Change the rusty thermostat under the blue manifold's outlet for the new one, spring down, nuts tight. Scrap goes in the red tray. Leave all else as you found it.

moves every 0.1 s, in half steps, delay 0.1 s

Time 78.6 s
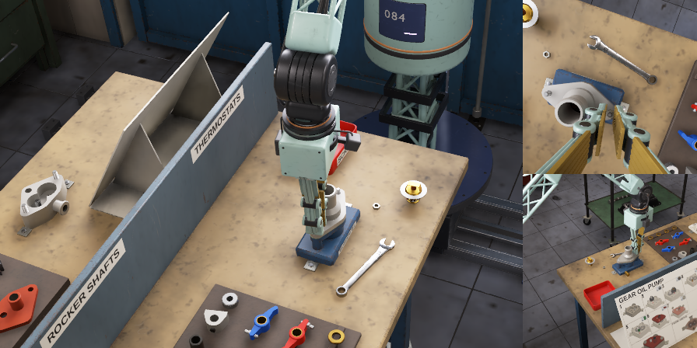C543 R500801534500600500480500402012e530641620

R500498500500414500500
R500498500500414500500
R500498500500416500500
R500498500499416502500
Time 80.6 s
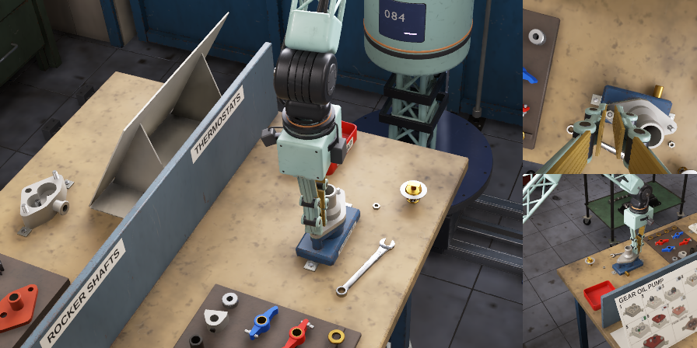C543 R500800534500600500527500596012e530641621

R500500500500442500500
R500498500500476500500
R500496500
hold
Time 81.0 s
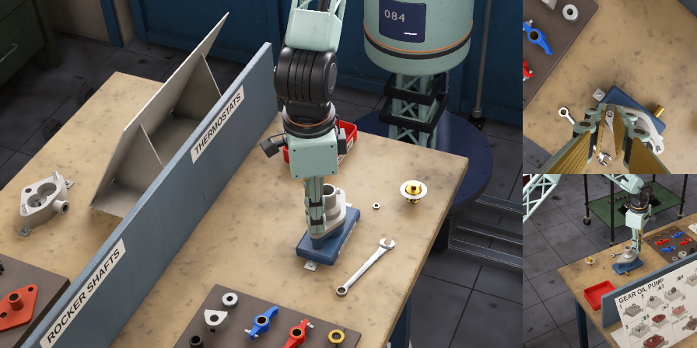C543 R500799534500600500493500600012e530641621

hold
hold
R500486500
R496474499
R486470495500508500500
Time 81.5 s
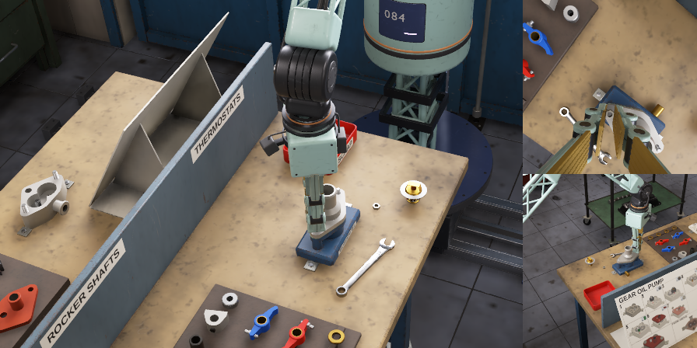C543 R500798534500600500493500600012e530640621

R471486489500516500500
R451514479500522500500
R433542474500526500500
R427574472500526500500
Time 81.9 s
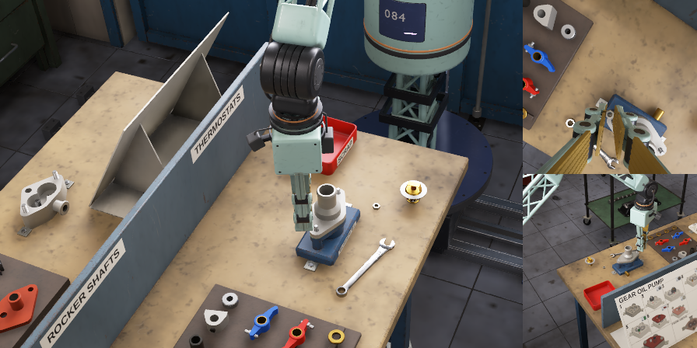C543 R493796531500600501505499600012e528642621

R434592475497524500500
R457594481496516502500
R477580491
R494552498
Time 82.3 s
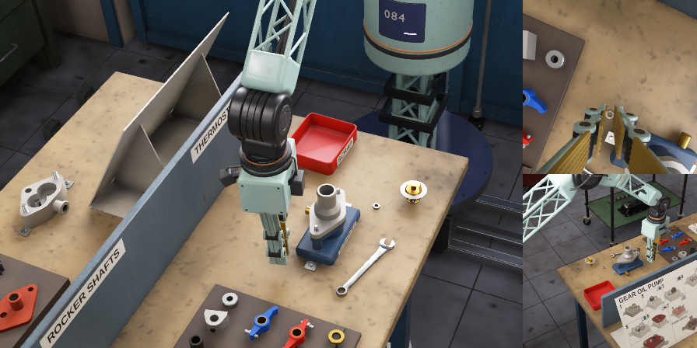C543 R482814526502600502519498598012e518659614

R498528499498500503512
R502510501
R500504500499500502500
hold
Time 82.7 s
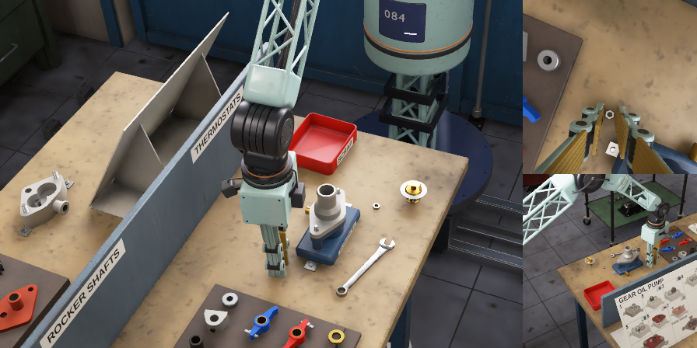C543 R481820526500600501520499598020e517663612

hold
hold
hold
R500482500
R503460502
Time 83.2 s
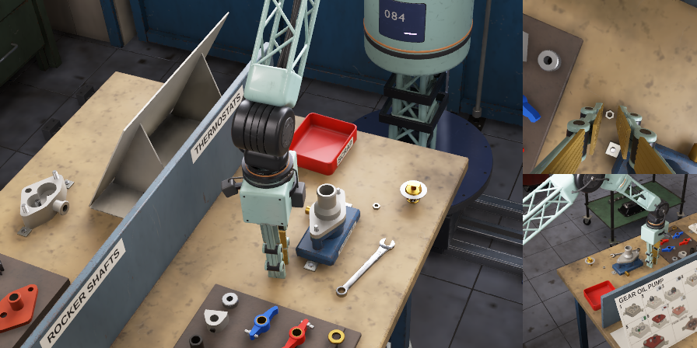C543 R481820526500600500519500598024e517663612

R511422508500504500500
R523398516500508500530
R536378528500512500500
R550380541501516498500
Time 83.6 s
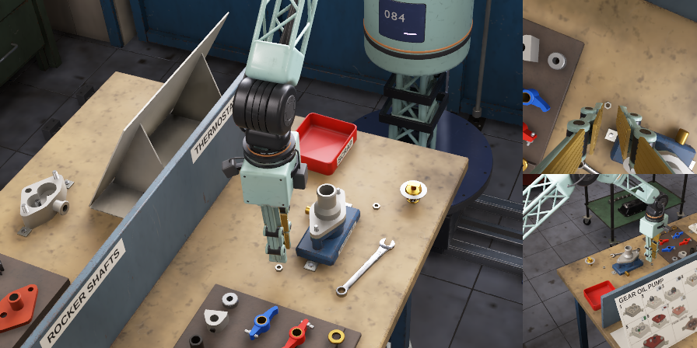C543 R483809527500600500521501598024e520652617

R561390549504518498500
R568402553504516498500
R569428552504516498500
R559458548504516498500
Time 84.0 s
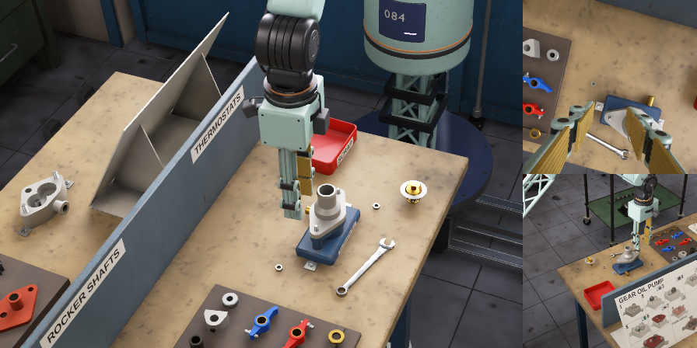C543 R495783537499600498533502594054e529631629

R546498535504514498500
R533526526504512498500
R520560514504508498500
R510578507
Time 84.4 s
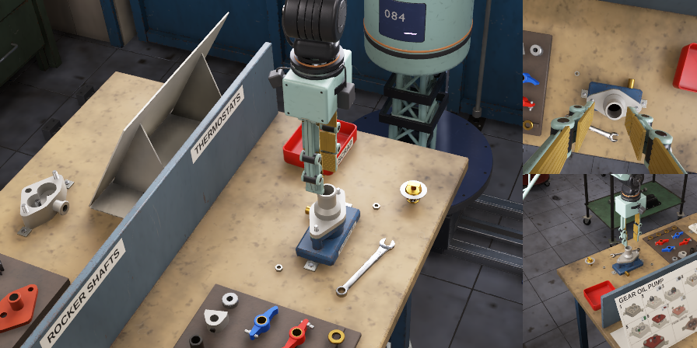C543 R505779545499600498542502591054e536622634

R502570504
R499544502501500498471
R499516502
hold
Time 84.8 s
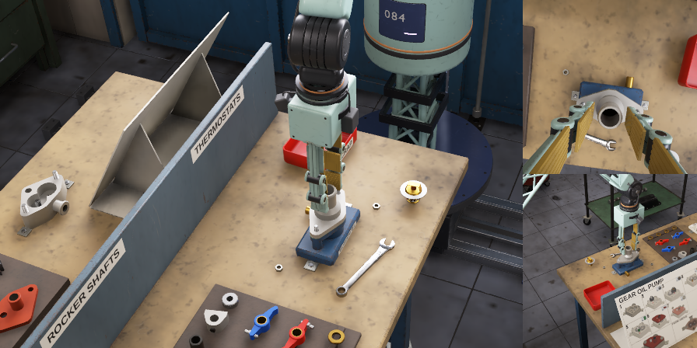C543 R506793546500600500544500590053e534629629

hold
hold
hold
hold
hold
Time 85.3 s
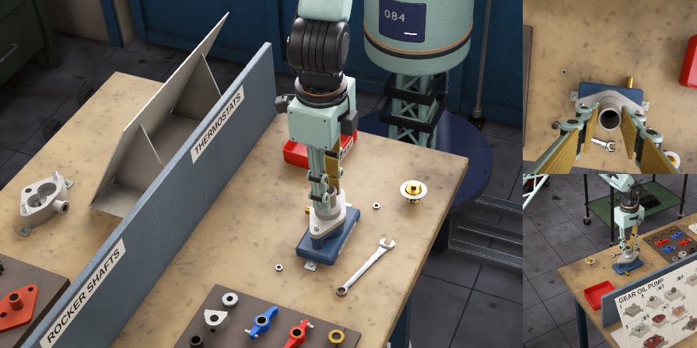C543 R506794546500600500544500590036e534629628

R500500500
R500498500
R500488500
R500476500
R500464500
R497462500
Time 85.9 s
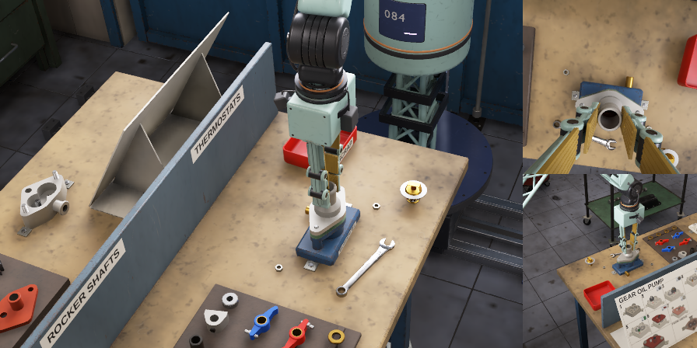C543 R506791546500600500544500590036e534628629

R482468502
R462478502
R436492503
R418506505
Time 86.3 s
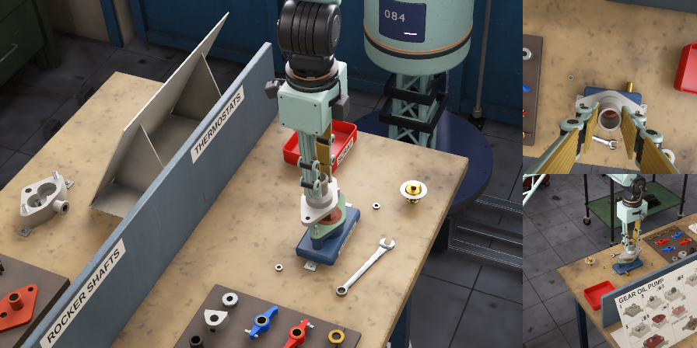C543 R501785546500600500544500590036e533626632

R413528504
R425550505
R443570504
R459582502
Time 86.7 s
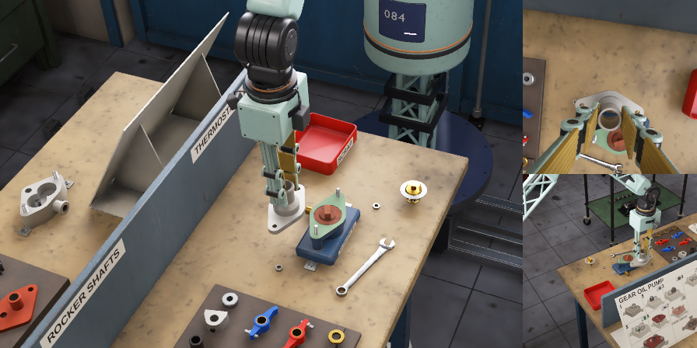C543 R485792547501600501544499590036e522632631

R477580501
R492568501
R499544502
R500524500499500502518
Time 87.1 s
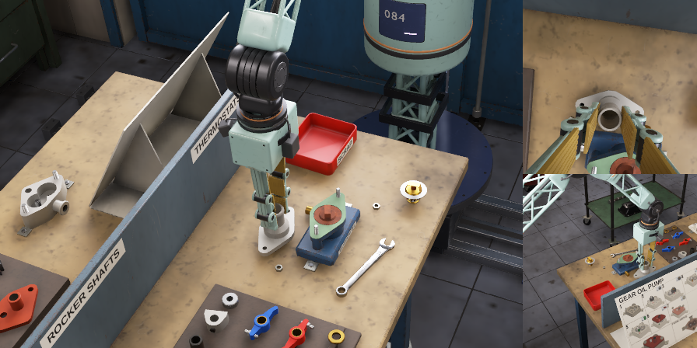C543 R480807548500600501544499590036e517642626

R502508501
hold
hold
hold
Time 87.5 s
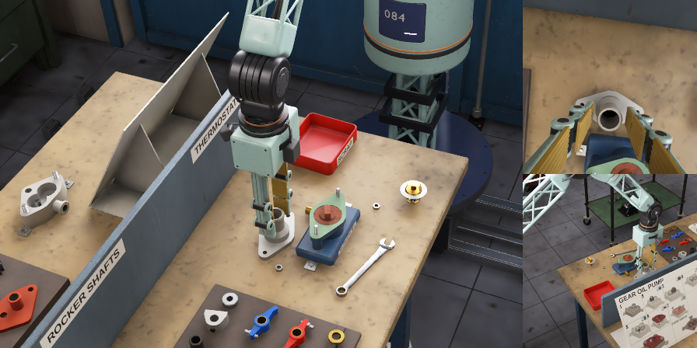C543 R480809548500600500544500590055e516643625

hold
R500484500
R501466498
R503442500
R508430499500506500500
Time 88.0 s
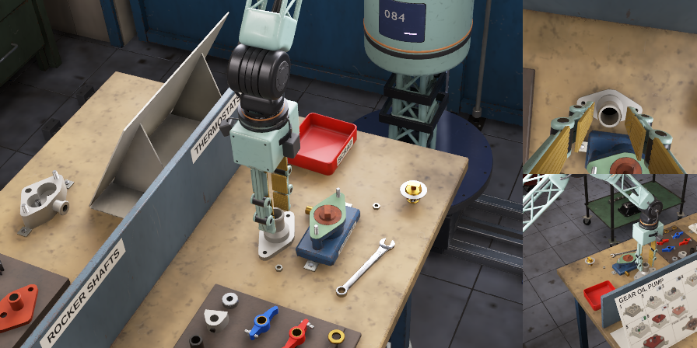C543 R481805548500600500544500590055e517641626

R523436499500532500500
R540450496500560500506
R557472496501576498500
R567480496501578498500
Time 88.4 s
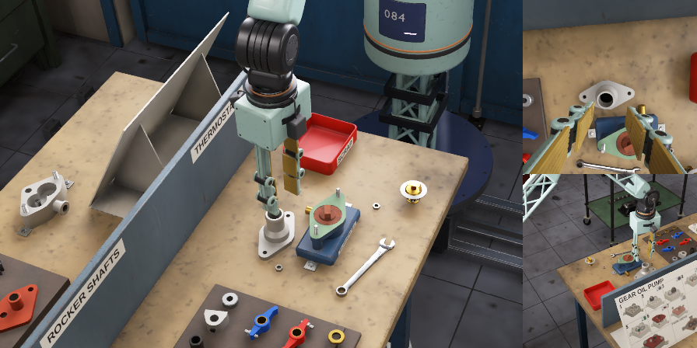C543 R486793547500600499568501574054e522633630

R571492497501576498500
R572502495501576498500
R563508494501576498500
R551508497501578498500
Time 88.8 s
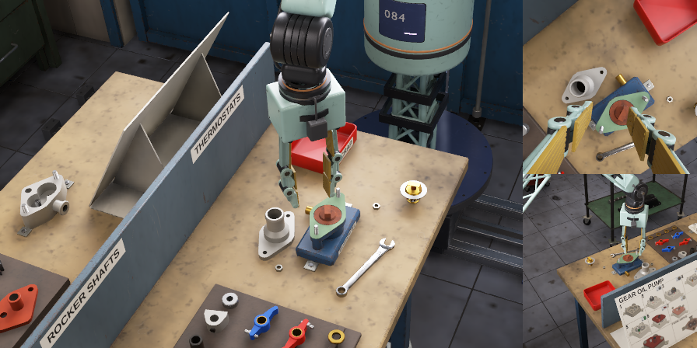C543 R501792546499600500596501527060e530629630

R531506498501560498500
R513502499500530497500
hold
hold
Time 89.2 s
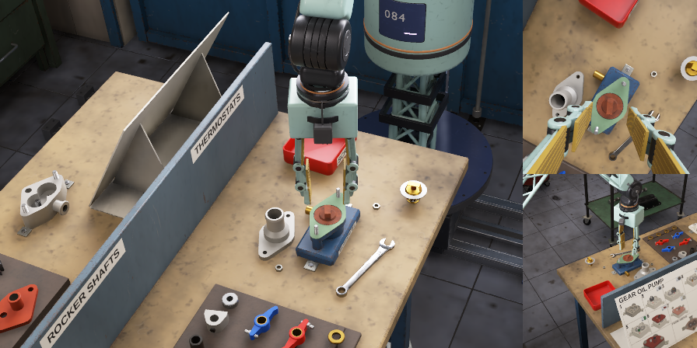C543 R506793546500600500600500492061e534629629

R500500500500498500469
R500510500500494500500
R500522500500492500500
R500538500
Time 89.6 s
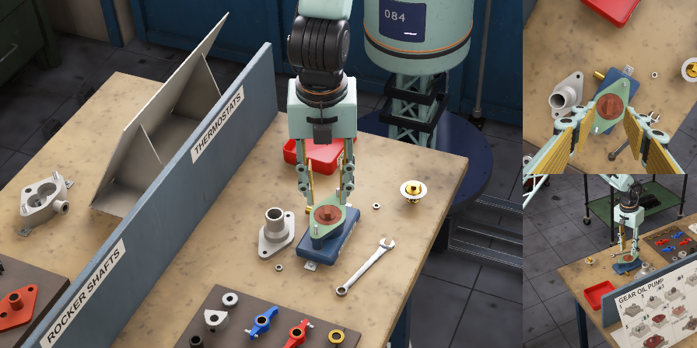C543 R506794546500600500600500495042e534629629

R500544500
R500538500
R500526500
R500510500
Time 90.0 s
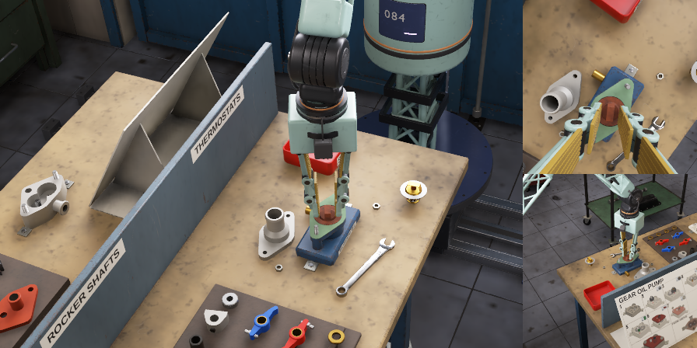C543 R506801546500600500600500496029e533634625

hold
hold
R502500501500500500471
hold
hold
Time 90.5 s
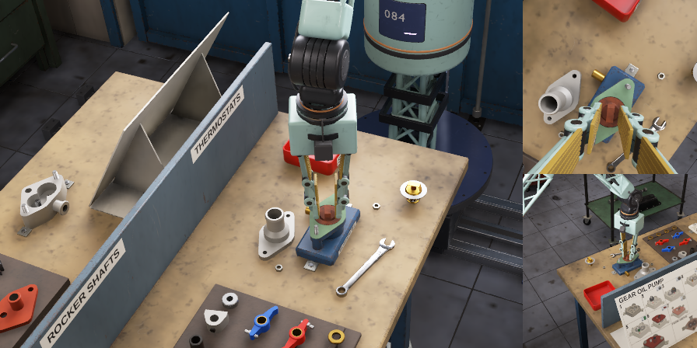C543 R506803546500600500600500496029e533634625

hold
hold
hold
hold
hold
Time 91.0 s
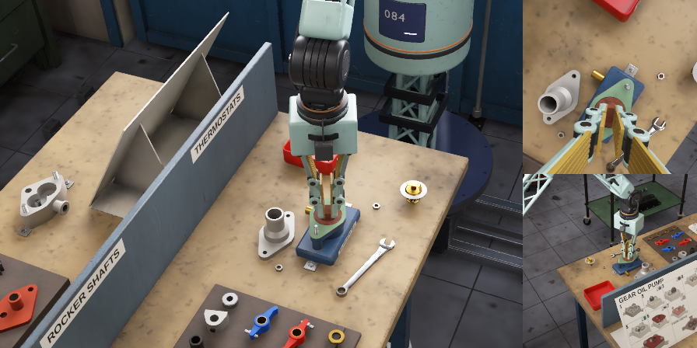C543 R506803546500600500600500496011e533634625

R500486500
R500472500
R500454500
R499448502500498500500
R500446514501492498500
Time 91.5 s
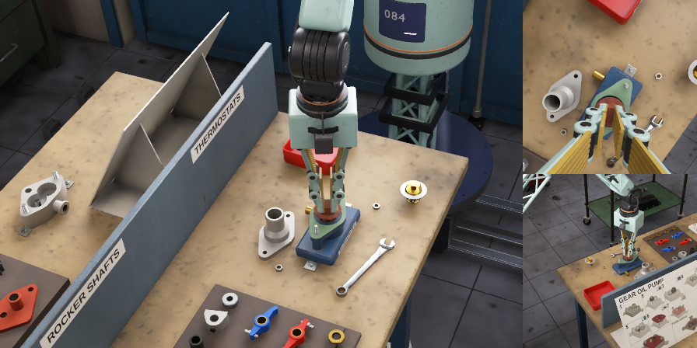C543 R506798546500600500600500496011e534631627

R499452529501484498500
R499464556500476500500
R500476579502472501500
R501490604503472500500
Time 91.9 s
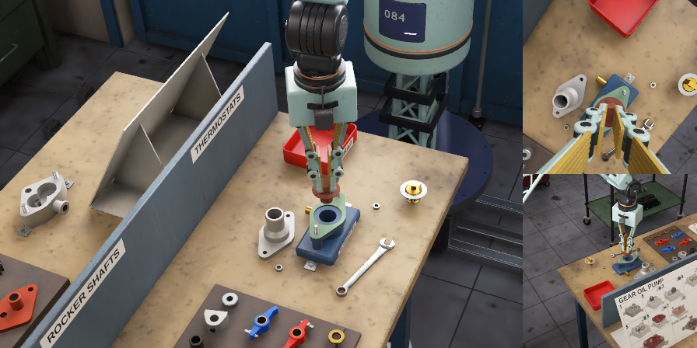C543 R506788552500600499600500507011e534623634

R501502616503472500500
R499514622504470498500
R499520622506470499500
R497526621506470499500
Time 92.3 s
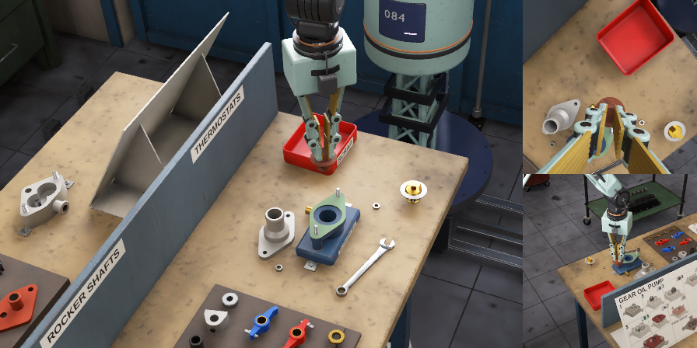C543 R506788575500600498596501527011e534612646

R498530619506472499500
R500530613504472501500
R499530600504470501500
R501522574504470501500
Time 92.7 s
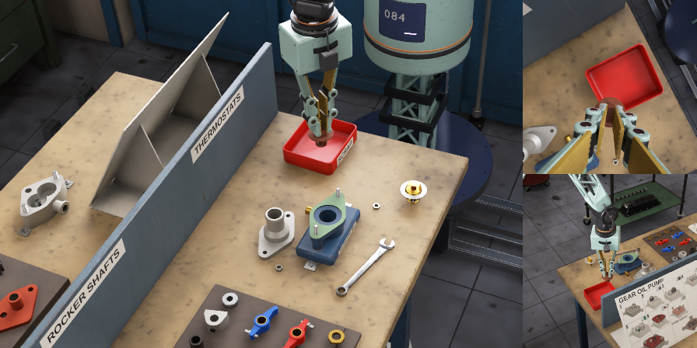C543 R506794599500600498588501547011e530607654

R499516546506472499500
R500508520506482499500
hold
hold
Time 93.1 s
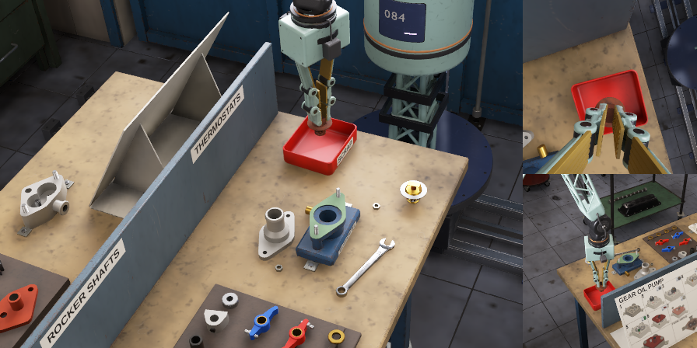C543 R506797610500600499579500562011e528606656

hold
R500516500
R500532500
R500552500
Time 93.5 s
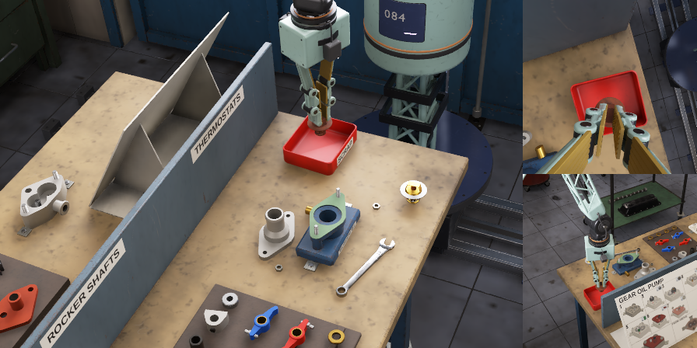C543 R506798611500600501578499563011e528607655

R500556500
R500546500
R500526500499500502519
R500508500
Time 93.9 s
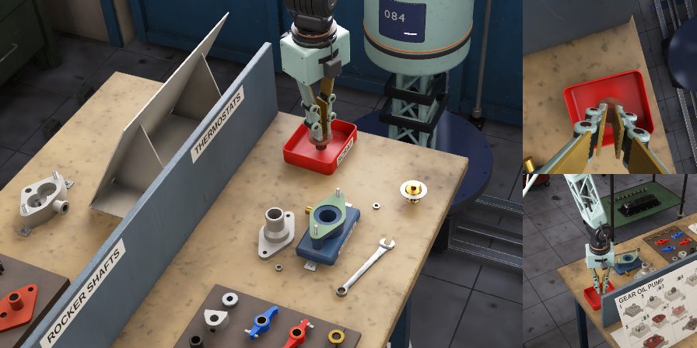C543 R506808610500600501578499563011e524614648

R500502500
hold
hold
hold
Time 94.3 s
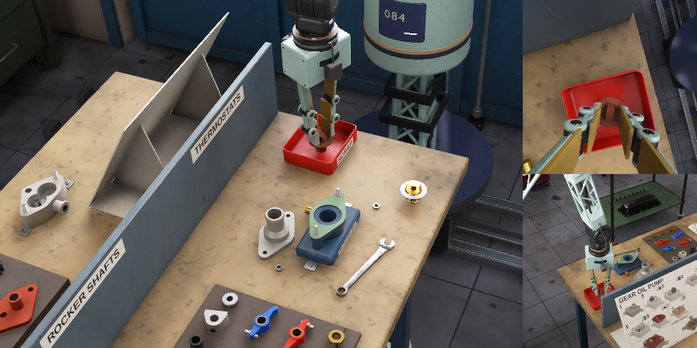C543 R506810611500600500578500563030e524615647

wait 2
R500486500
R501472498
R510468490500498500500
R524480477500494500500
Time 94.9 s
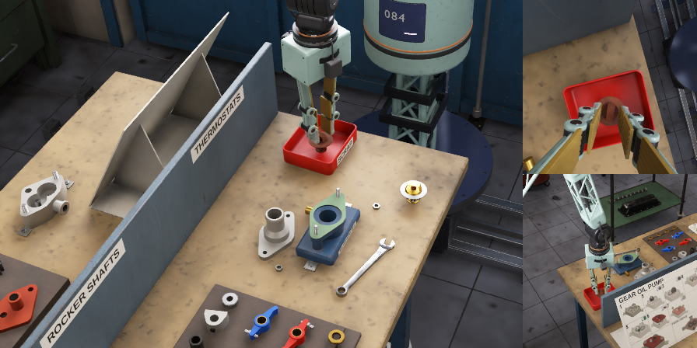C543 R506807610500600500578500563030e525613649

R551488453500486500500
R574488430500478500530
R593490414500474500500
R598492408501474498500
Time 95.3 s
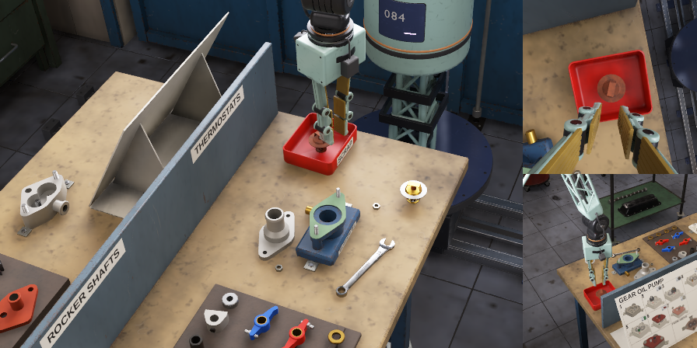C543 R515804602499600500572500570031e534612647

R601492407500476497500
R599494406498476496500
R598494408497476498500
R592494413497474498500
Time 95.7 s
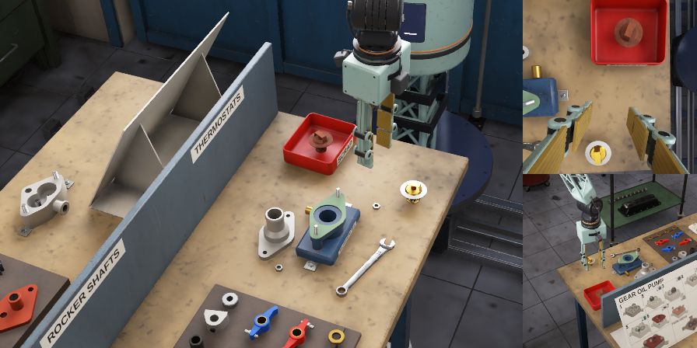C543 R533802585499600502560500580060e549615638

R571496435497474498500
R544498460498476496500
R518500481496486495500
R505500493
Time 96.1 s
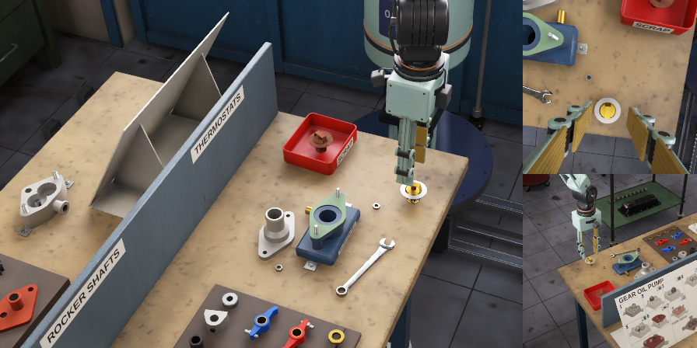C543 R550801569498600502543499590060e560618633

hold
hold
R500510500500500500470
R500522500500500500500
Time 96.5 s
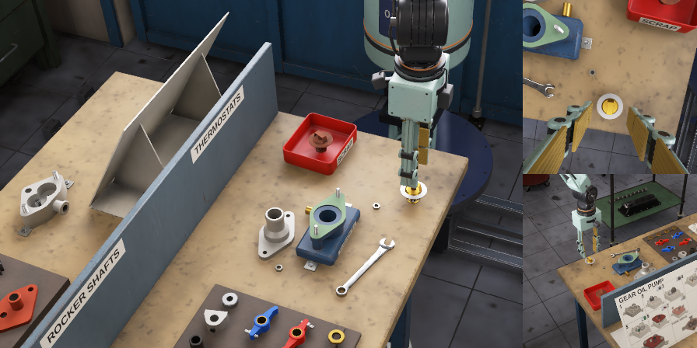C543 R551801568500600500541500591060e559618633

R500540497
R498546499
R500540500
R499524502
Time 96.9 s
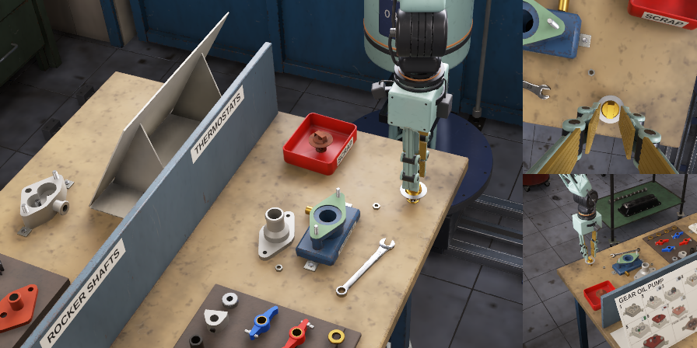C543 R551808568500600501541500591030e559623629

R500510500
R500504500
hold
R500498500500500500470
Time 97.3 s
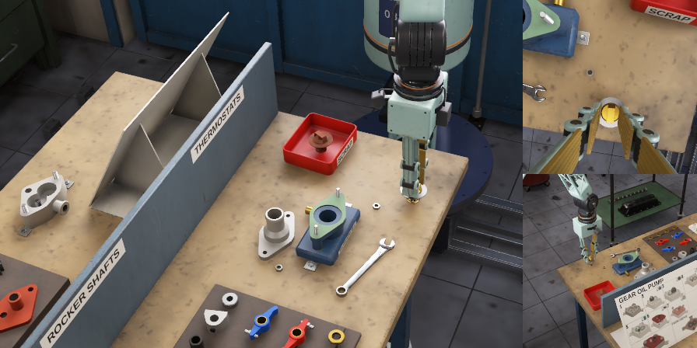C543 R551811568500600500541500591030e559625627

hold
R500500500
hold
hold
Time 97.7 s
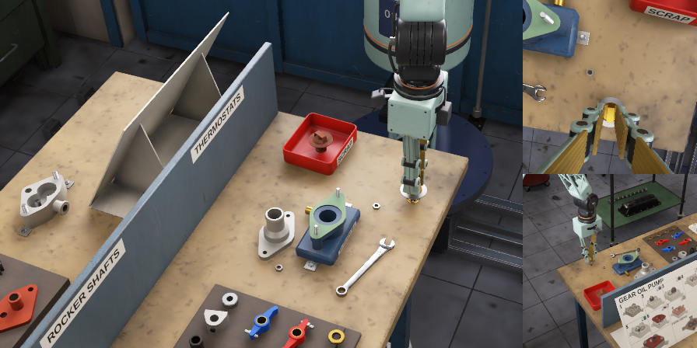C543 R551811568500600500541500591012e559625627

hold
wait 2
R498484499
R495466497
R478448489
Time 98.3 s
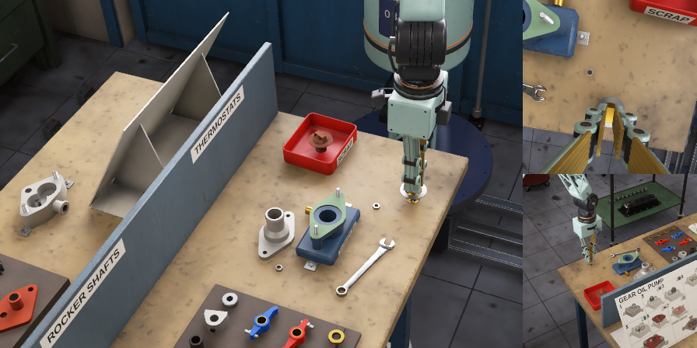C543 R551810568500600500541500591011e559624628

R455444477
R424444465501502498500
R402450452
R386460443
